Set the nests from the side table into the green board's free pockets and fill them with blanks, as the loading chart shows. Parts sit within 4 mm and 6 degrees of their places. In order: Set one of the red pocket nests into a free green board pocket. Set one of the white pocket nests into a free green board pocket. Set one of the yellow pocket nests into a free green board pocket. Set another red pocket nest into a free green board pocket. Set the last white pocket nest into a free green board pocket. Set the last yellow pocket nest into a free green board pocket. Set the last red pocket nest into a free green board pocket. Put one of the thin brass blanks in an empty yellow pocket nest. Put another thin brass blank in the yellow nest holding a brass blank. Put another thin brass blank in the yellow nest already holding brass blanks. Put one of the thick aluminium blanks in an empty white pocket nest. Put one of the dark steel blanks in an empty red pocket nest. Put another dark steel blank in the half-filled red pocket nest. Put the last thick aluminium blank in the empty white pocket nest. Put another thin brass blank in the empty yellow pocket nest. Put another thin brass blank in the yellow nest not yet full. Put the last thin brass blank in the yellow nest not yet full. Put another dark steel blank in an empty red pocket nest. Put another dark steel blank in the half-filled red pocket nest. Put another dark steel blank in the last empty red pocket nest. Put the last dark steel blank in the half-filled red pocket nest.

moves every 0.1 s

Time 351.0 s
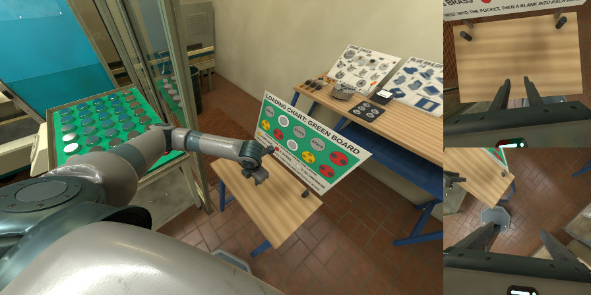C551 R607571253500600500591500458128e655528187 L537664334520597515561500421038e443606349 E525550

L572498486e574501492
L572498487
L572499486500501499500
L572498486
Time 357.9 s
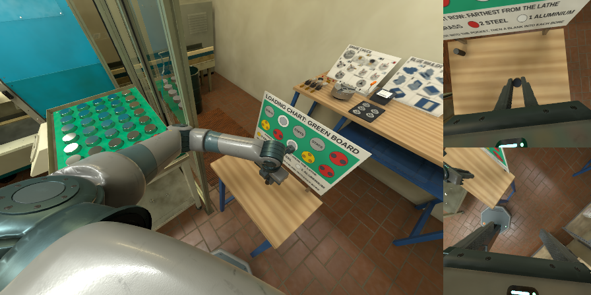C551 R607571253500600500591501458128e655528187 L548660333521596516561500421023e456605348 E525550

L423500511499499501500e425493507
L423500511499498501500e424492503
L423500511e422489499
L423499511e421486495
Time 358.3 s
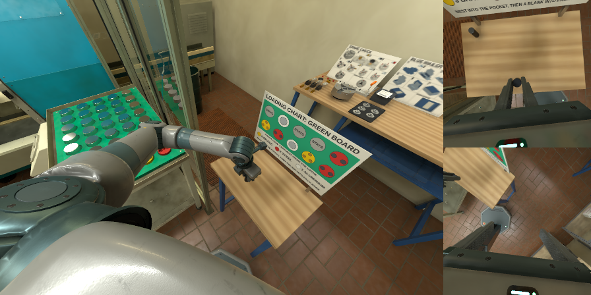C551 R607571253500600500591500458128e656528187 L524661337521597516562500422023e432603349 E525550

L424499511500499500500e420482490
L424499511e420479486
L424500511500499500500e420474482
L424499511
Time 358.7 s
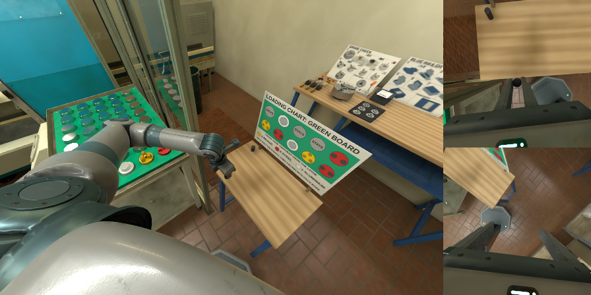C551 R607571253500600500591500458128e656528187 L503661340521597516563499422023e405597346 E525550

L424499511500499501500
L424499511500499501500
L424499512
L424499512500498500500
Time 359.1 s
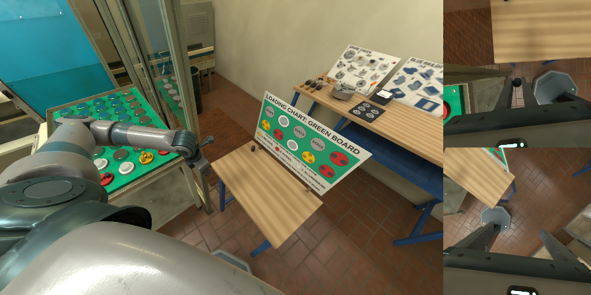C551 R607571253500600500591500458128e656528187 L479661344520597516564500423023e381586336 E525550

L425499514
L426499517
L429499524
L432499532501499501500
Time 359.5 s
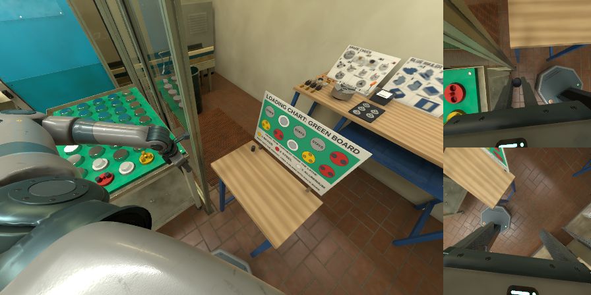C550 R608571253500600500591500458128e656528188 L453661351520597516565499424023e362571323 E525550

L438498541
L443498548501498500500
L448498554
L452498558
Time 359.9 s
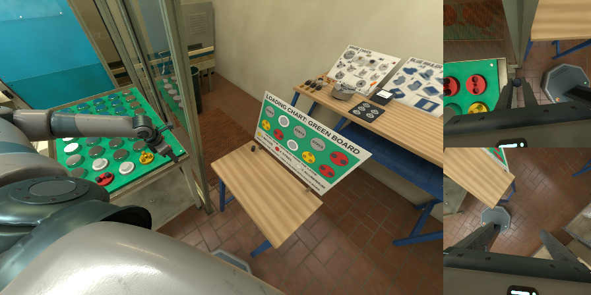C550 R608571253500600500591500458128e656528188 L434661367520597517566499425023e355562315 E525550

L455498561
L458498562501499501500
L461501561
L465505558e513510517
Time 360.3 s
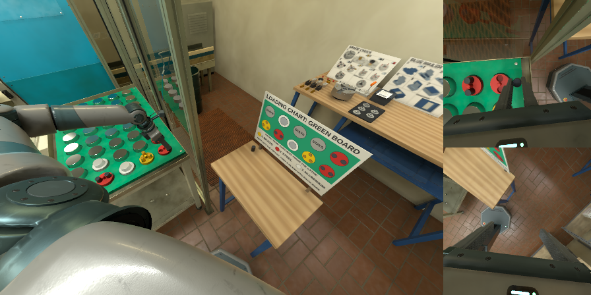C551 R608571253500600500591500458128e656528188 L421661387520597517566499425023e356562316 E525550

L471511550
L478517538501499500500
L485520525
L492520512
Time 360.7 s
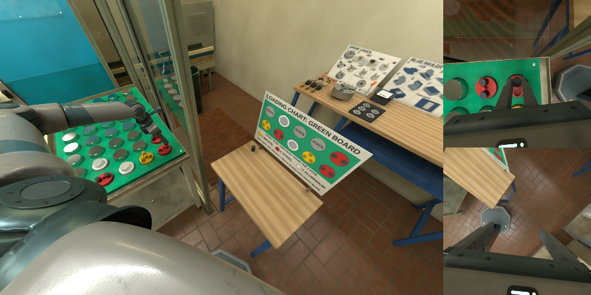C551 R608571253500600500591500458128e656528187 L414667399520597517567499426023e360565321 E525550

L497514504
L499508500
hold
hold
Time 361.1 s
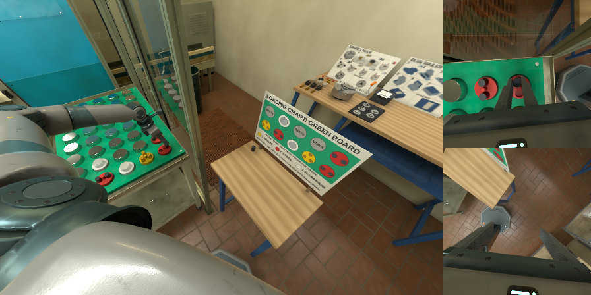C551 R608571253500600500591500458128e656528187 L413670400519597518567500426023e361567322 E525550

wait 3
L501498498
L502498498
hold
hold
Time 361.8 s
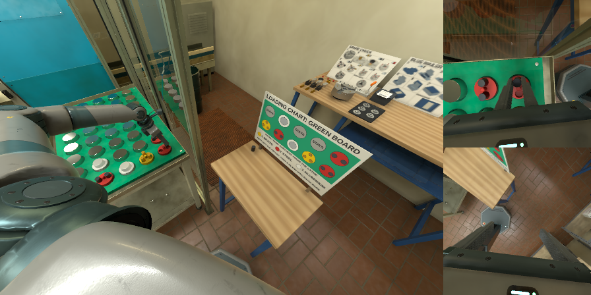C551 R608571253500600500591500458128e656528187 L414670400519597518567500426023e361567322 E525550

L501498499
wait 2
L501500498
L501503498
L502505498
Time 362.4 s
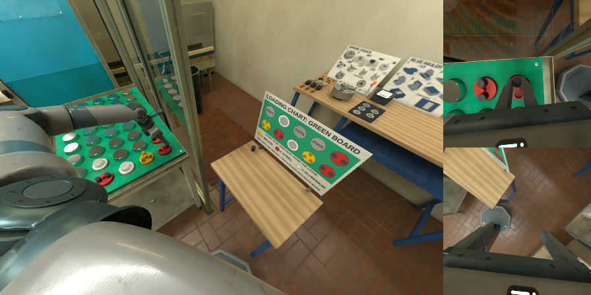C551 R608571253500600500591500458128e656528187 L414671400519597518567500426023e361568322 E525550

L501506498
L501505498
L501504498
L501503499
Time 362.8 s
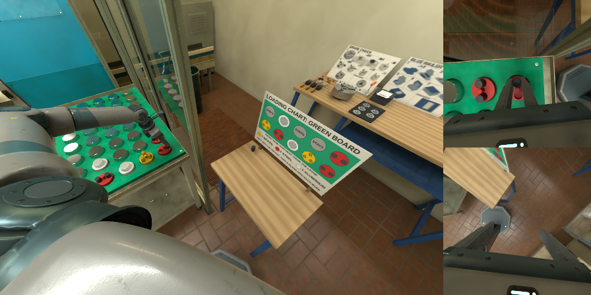C551 R608571253500600500591500458128e656528187 L414673399519597517567500426023e362569323 E525550

L500504499
L500505499
L500506498
L500506498
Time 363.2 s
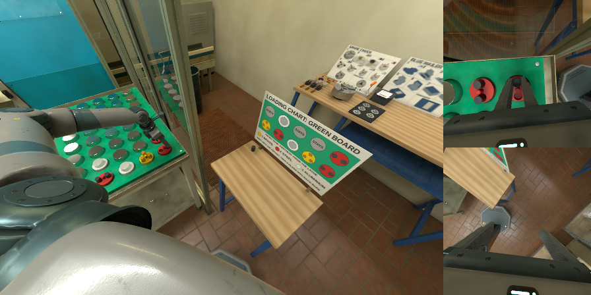C551 R608571253500600500591500458128e656528187 L414675400519597518567500426023e362570323 E525550

L500507498
L500506499
L500505499
L500503499500500500500
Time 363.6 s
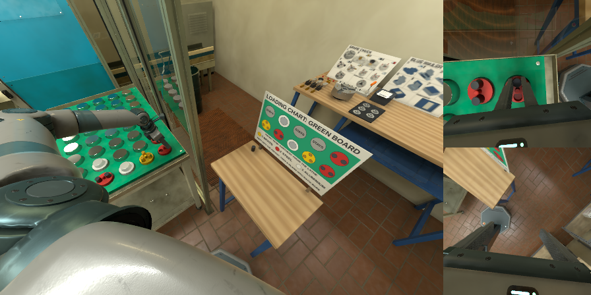C551 R608571253500600500591500458128e656528187 L414677399519597517567500426023e363571324 E525550

hold
hold
hold
L500501499500500500514
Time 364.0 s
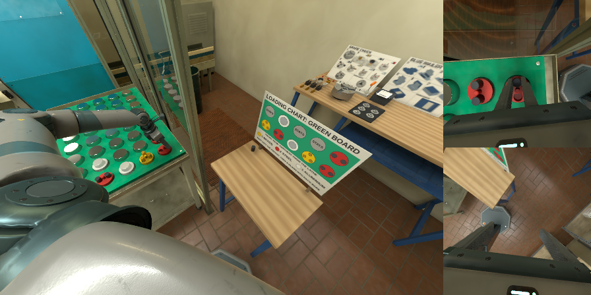C550 R608571253500600500591500458128e656528188 L414677400519597518567500426023e363571324 E525550

L500501499500500500509
hold
hold
L501498499
L501494498
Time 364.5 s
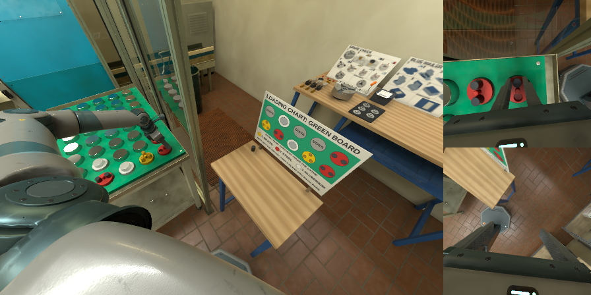C551 R608571253500600500591500458128e656528187 L414678400519597517567500426032e363571324 E525550

L501488499
L500478499
L501470497
L504468489
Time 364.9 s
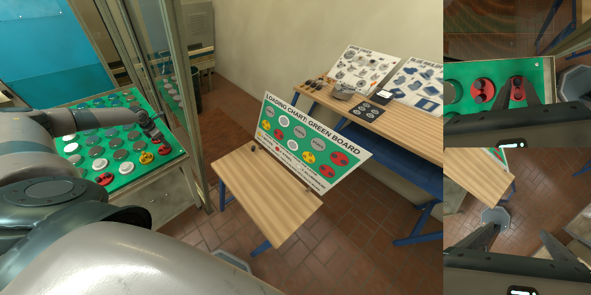C551 R608571253500600500591500458128e656528187 L415673399519597518567500426032e362569323 E525550

L510471480
L519478466
L527484455500499499500
L534490445501498498500
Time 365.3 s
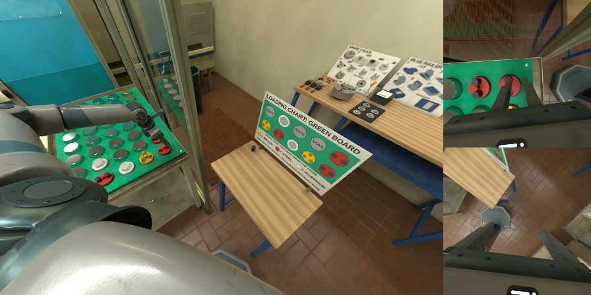C551 R608571253500600500591500458128e656528187 L418665393519597518567500426032e358564319 E525550

L538494440501497498506
L541497438501497498500
L544498439501497498500
L547499441501497498500
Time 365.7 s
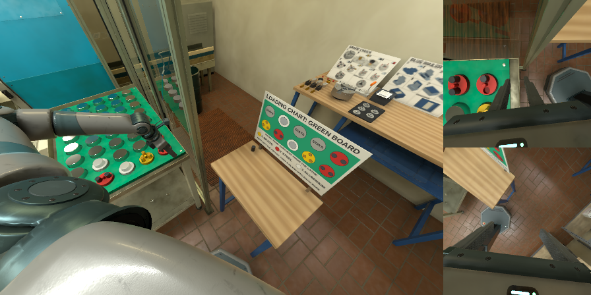C550 R608571253500600500591500458128e656528188 L432664372520596520570501428038e355562316 E525550

L550499445501497497500
L555499451501497497500e515521516
L560499457502497497500
L565498467502497498500
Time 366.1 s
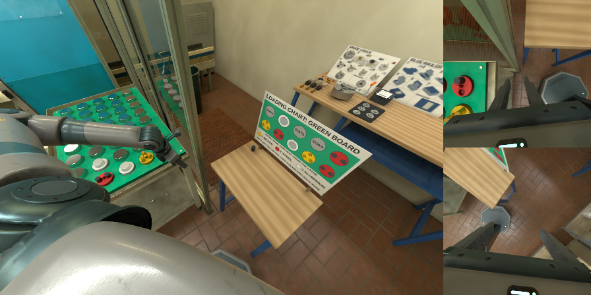C550 R608571253500600500591500458128e656528188 L449664356522595523572500431038e359568320 E525550

L569498475502497498500
L572498485502497498500
L573498491502497498500
L574498497502497498500
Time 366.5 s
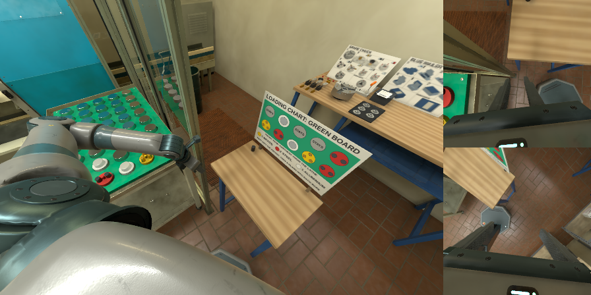C551 R608571253500600500591500458128e656528188 L472663350523594525574500433038e373583330 E525550

L574499501502497498500e568541534
L574499506502497498500e571535532
L573498509502497498500
L573498511502496498500
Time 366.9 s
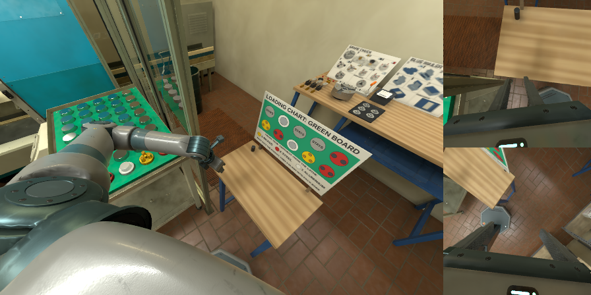C551 R608571253500600500591500458128e656528188 L492664351523593528576500436038e395596341 E525550

L573498513502496498500
L572498514502497498500
L572498515502497498500
L571498515502497498500e572510511
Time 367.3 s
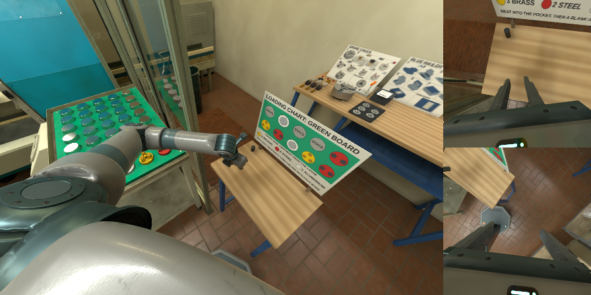C551 R607571253500600500591500458128e656528187 L519664356524592530579500439038e419603346 E525550

L571498516502497498500e572506509
L570499516502498498500
L567501516502498499500
L558506514502498499500
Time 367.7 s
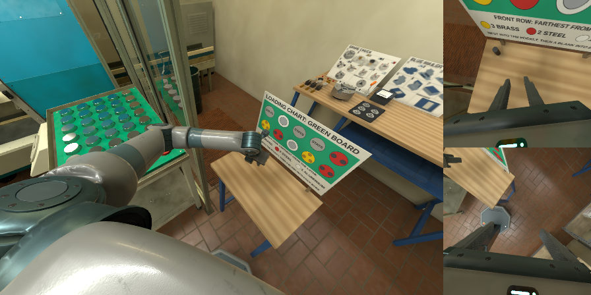C551 R607571253500600500591500458128e655528187 L542664361524591533581500441038e441605349 E525550

L547510511502499499500
L531513507
L517512504
L506509502
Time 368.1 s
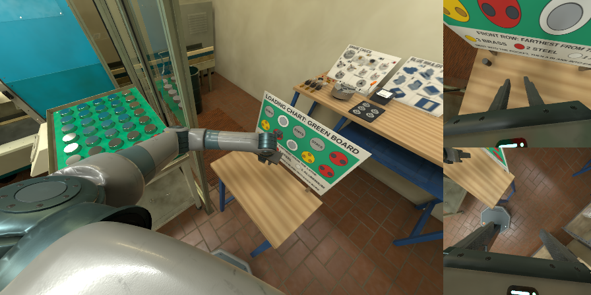C551 R607571253500600500591500458128e655528187 L554668364524591534582500442038e453607347 E525550

L501504500
hold
hold
hold
hold
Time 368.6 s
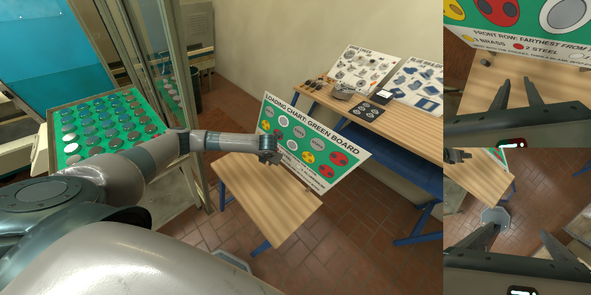C551 R607571253500600500591500458128e655528187 L555669365524591534581500442038e454608347 E525550

hold
L497500500
hold
L497499500
hold
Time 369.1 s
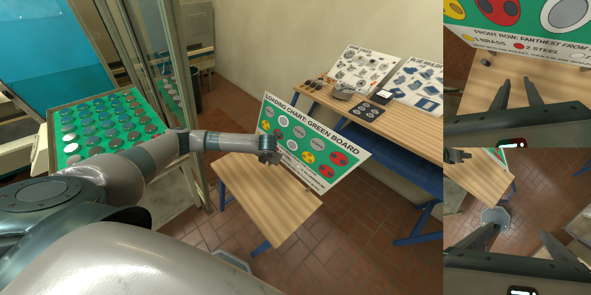C551 R607571253500600500591500458128e655528187 L555669365524591534581500442038e453608347 E525550

hold
hold
Le501513491
Le501523484
Le502530478
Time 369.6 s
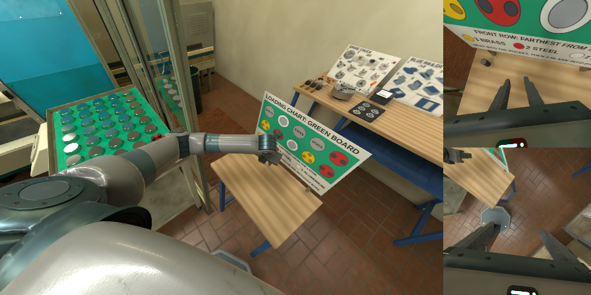C551 R607571253500600500591500458128e655528187 L555669365525591534581500442038e453611345 E525550

Le504531476
L498500500
Le503515487
hold
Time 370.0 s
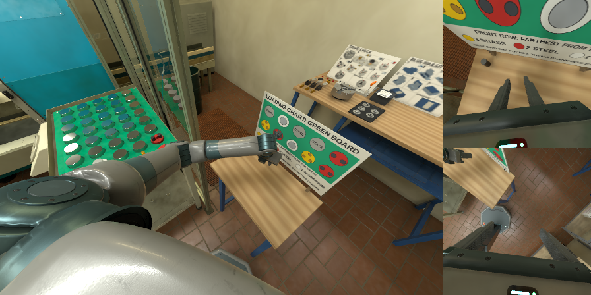C551 R607571253500600500591500458128e655528188 L555669365524591534581500442038e454619339 E525550

hold
hold
hold
L497499503
L495499508500499500500
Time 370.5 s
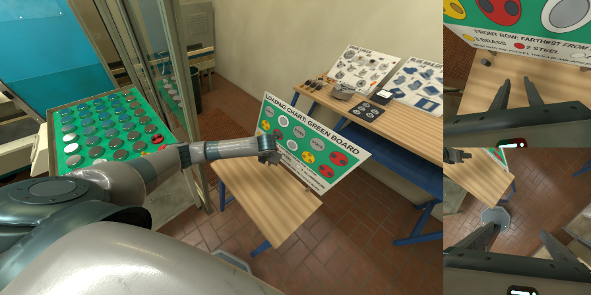C551 R607571253500600500591500458128e655528188 L554669365524591534581500442038e454620338 E525550

L492498517501497499500
L489498524502493498500
L486498532504488497500
L484498536506484496500
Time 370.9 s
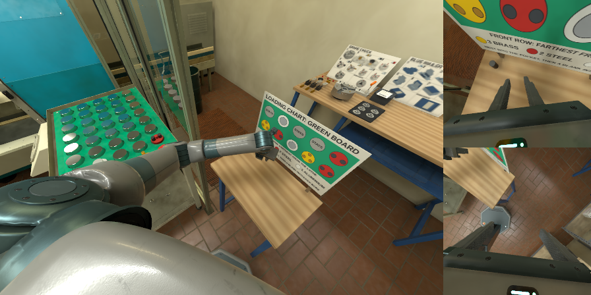C551 R607571253500600500591500458128e655528187 L551669373523589539586500449038e452619338 E525550

L481498539507481496500
L480498539508481497500
L480498537507483497500
L482498533506486498500
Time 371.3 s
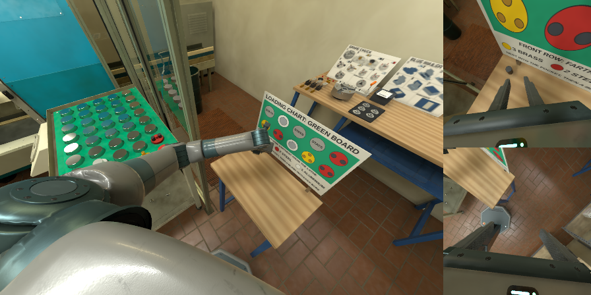C551 R607571253500600500591500458128e655528187 L546669384518586548594500465038e451620338 E525550

L485499526
L489499519
L493499511
hold
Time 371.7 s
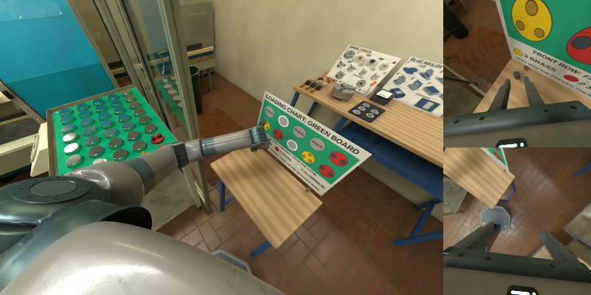C551 R607571253500600500591500458128e655528187 L543669392515584552596500472038e450620338 E525550

hold
hold
hold
L500505503e503498502
L501511507
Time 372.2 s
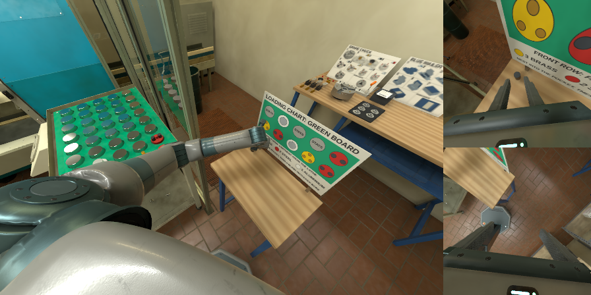C551 R607571253500600500591500458128e655528187 L543670393515584552596500473038e450620338 E525550

L503518512
L504523514
L504525516
L503525515
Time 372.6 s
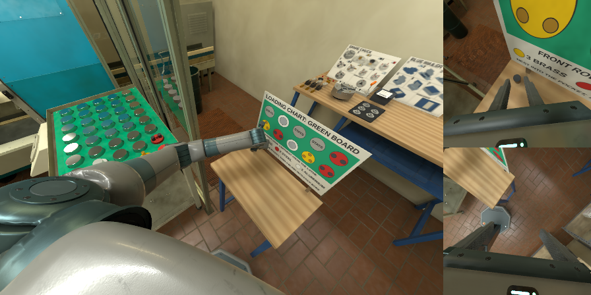C551 R607571253500600500591500458128e655528187 L544677397515584552596500473038e452620338 E525550

L503520512
L501515509
L500510506
L500506504
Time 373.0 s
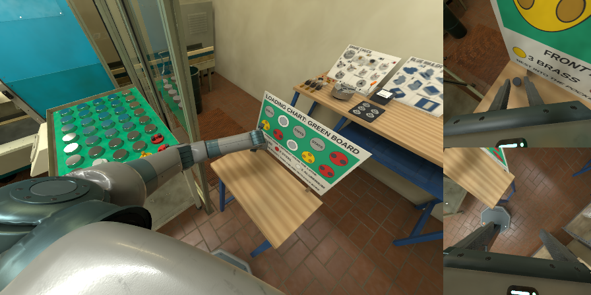C551 R607571253500600500591500458128e655528187 L545682401515584552596500473038e455621337 E525550

hold
hold
hold
L499499499500499500462
hold
